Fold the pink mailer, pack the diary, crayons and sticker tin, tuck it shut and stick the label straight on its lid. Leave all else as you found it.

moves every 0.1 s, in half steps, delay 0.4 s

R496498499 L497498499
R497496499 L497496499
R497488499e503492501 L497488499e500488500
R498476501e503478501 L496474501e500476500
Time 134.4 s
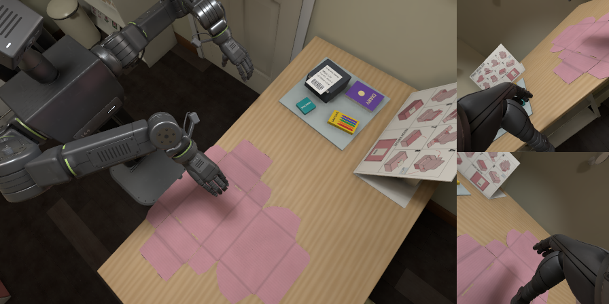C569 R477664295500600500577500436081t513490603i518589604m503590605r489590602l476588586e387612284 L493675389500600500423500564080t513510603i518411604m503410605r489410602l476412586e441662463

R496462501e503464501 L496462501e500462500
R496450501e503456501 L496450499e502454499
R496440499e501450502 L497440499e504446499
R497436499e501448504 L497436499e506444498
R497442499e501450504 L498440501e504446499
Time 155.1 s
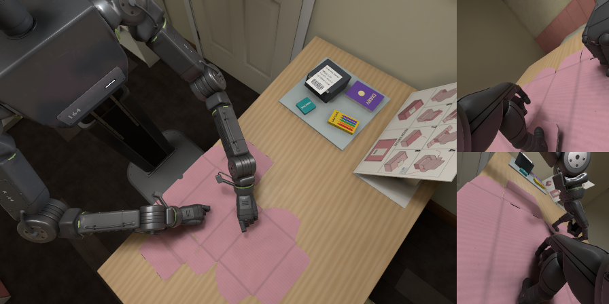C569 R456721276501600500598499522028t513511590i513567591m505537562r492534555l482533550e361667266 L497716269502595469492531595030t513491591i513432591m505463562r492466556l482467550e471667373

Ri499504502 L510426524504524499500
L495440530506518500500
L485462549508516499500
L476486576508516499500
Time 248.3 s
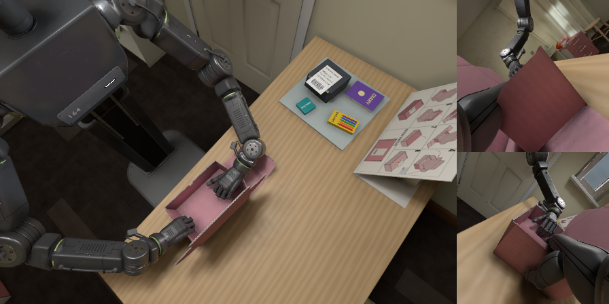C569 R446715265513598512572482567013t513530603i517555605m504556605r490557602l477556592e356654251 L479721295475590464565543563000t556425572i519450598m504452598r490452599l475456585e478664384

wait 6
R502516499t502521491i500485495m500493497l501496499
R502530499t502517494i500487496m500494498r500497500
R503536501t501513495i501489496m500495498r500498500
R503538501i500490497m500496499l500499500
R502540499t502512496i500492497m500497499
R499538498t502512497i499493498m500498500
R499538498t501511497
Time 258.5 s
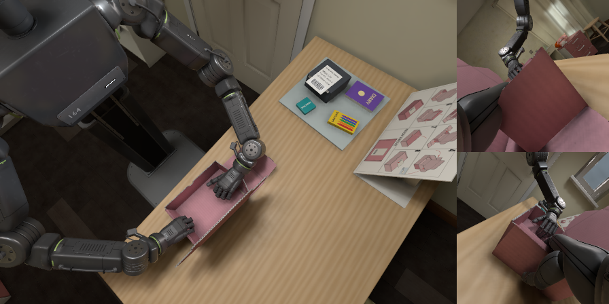C569 R446715265513598512573482566017t512524605i518553605m503554604r490554602l477555592e356654252 L479721295476591466565541564000t556425572i519450597m505452598r490452599l475456585e478664384

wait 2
Ri500497499r500498500
Rt500504500i500502501m500499501r500499500l500496500
Rt500506500m500497501l500494500
Rt500506500m500496501l500494500
Rt500501500m500495500l500499499
Rm500494500
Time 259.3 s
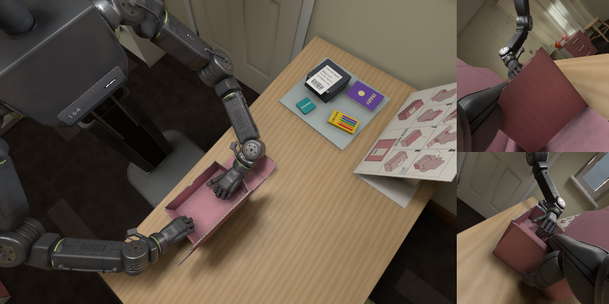C569 R446715265513598512573482566017t512524605i517553604m503554604r490554602l477555592e356654252 L479721295476591466565541564000t556425572i519450597m505452598r490452599l475456585e478664384

Rt501511497i500495499m501498499r500498499l500497499
Rt503525490i500487496m501495497r500497499l500498500
Rt505536481i500481493m501492495r500495498
Rt505536479i499484493m500491495l501497499
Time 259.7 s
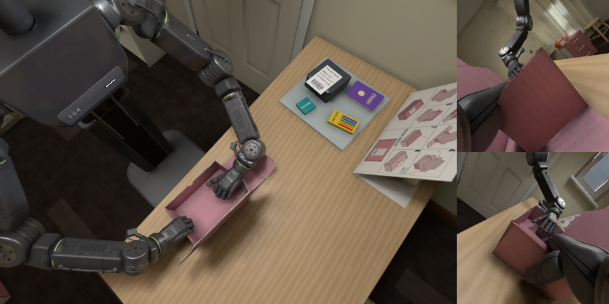C569 R446715265513598512573482566014t512526605i517555606m503551606r490553602l477552592e356654252 L479721295476591466565541564000t556425572i519450597m505452598r490452599l475456585e478664384

Ri499487494m500492496r500497499l501496499
hold
Rt505533481
hold
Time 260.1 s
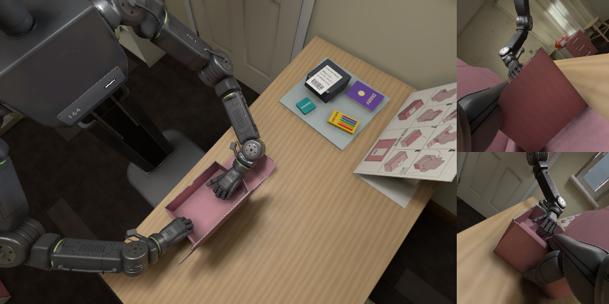C569 R446715265513598512573483567004t513531604i518547604m504548604r490550601l477552592e356654252 L479721295476591466565541564000t556425572i519450597m504452598r490452599l475456585e478664384

hold
R505516502t504529485i499490495m501494497
R505530502t503525488i499492497m501495498
R503534503t502522490i500494498m500496499r500499500l500498500
R503538503t502521491l500499500
R503542503t502520492i500495498m500497499
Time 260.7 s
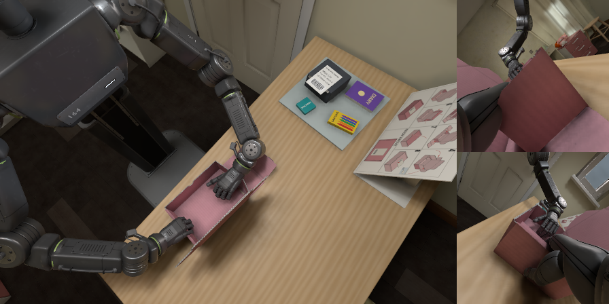C569 R446715265512599511572483567004t513531604i518547604m503548604r489550601l477551592e356654251 L479721295476591466565541564000t556425572i519450597m504452598r490452599l475456585e478664384

R503540501t502519493
Rt502519493i500497499
Rt502518493i500497499m500498499
hold
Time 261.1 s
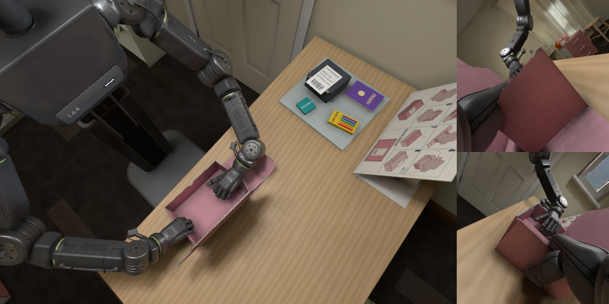C569 R446717265513599510572483567004t513530604i518547604m503548604r489549601l476551592e357655252 L479721295476591466565541564000t556425572i519451597m504452598r490452599l475456585e478664384

R501532502
R501518502t502518494
R501502502
R503500501t502517494i500497499
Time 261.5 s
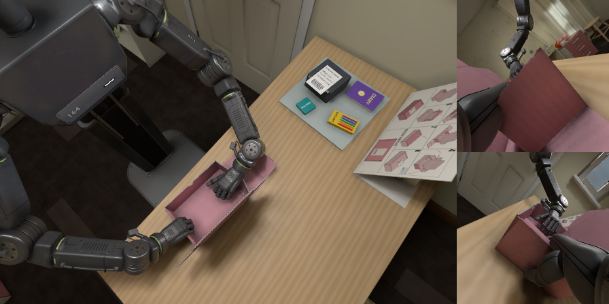C569 R446717265514599510572483567005t513530604i518547603m504547604r489549601l476551592e357655252 L479721295476591466565541564000t556425572i519450597m504452598r490452599l475456585e478664384

R503500501m500498499
hold
hold
R503512501i500497499
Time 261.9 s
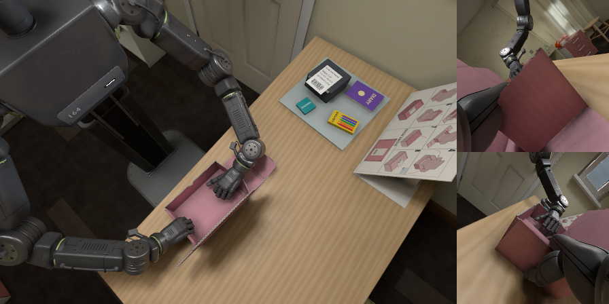C569 R446716265513599510572484567005t513530604i517547604m503548604r489549601l476551592e357655252 L479721295476591466565541564000t556425572i519450597m504452598r490452599l475456585e478664384

R503520501t502516494i500498499
R503524501m500499499
R501528502t502515495
R501532502m500499500
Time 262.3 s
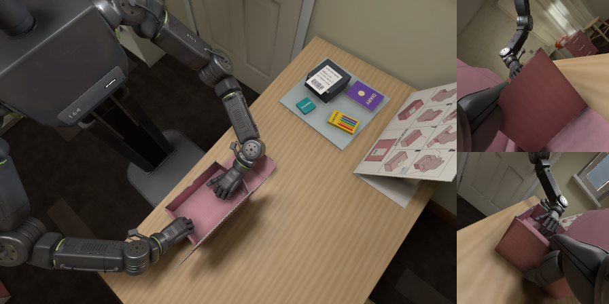C569 R446716265513599511572484567005t513530604i518547604m503548604r489549601l476551592e357655252 L479721295476591466565541564000t556425572i519450597m504452598r490452599l475456585e478664385

R501536502
hold
Ri500499500r500501501
R500534500
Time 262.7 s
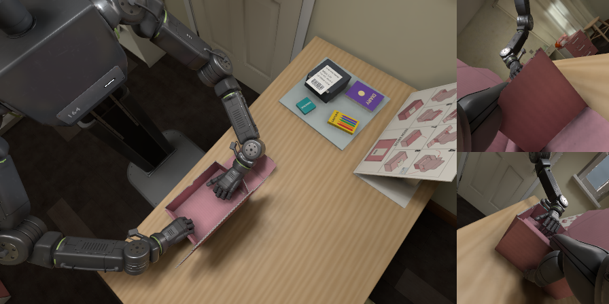C569 R446717265513599510572483567006t513529604i518547603m503548604r489549601l476551592e357655252 L479721295476591466565541564000t556425572i519450597m504452598r490452599l475456585e478664384

R500532500
R500516500r500499500
R500500500
R500498500e496494495
